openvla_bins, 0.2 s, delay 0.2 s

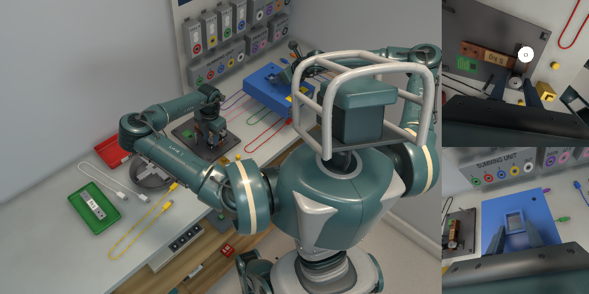R 210 -256 1301, -46 8 89, 73 -53 43, 41. L -35 -28 1259, 3 66 75, 74 49 -45, 35. Base. Camera 1003, -2 -65 -76

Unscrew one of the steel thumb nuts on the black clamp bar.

128 128 128 128 128 128 71 128 128 128 130 183 190 81 128 128 128
